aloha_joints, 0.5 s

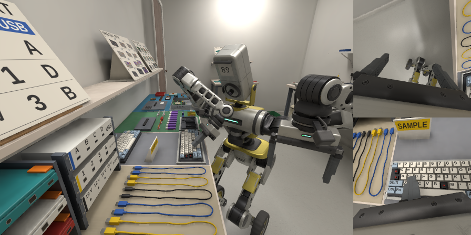R joints 140 3 -107 123 -80 92 142, 344 -53 854, 60 -39 -70, -55 -83 0, 0. L joints 150 55 -126 90 -58 106 -140, 400 340 954, 0 0 -100, 19 -98 0, 110. Torso joints 164. Base. Camera 865 384 1239, -64 -68 -35, -72 69 -4
[2.622, 0.957, -2.207, 1.564, -1.020, 1.855, -2.447, 1.00, 2.449, 0.057, -1.862, 2.149, -1.389, 1.603, 2.473, 0.00, 0.164, 0.000, 0.000, 0.000]

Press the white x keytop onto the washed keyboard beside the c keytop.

[2.619, 0.954, -2.207, 1.560, -1.020, 1.854, -2.449, 1.00, 2.419, 0.034, -1.891, 2.167, -1.421, 1.580, 2.518, 0.00, 0.164, 0.000, 0.000, 0.000]
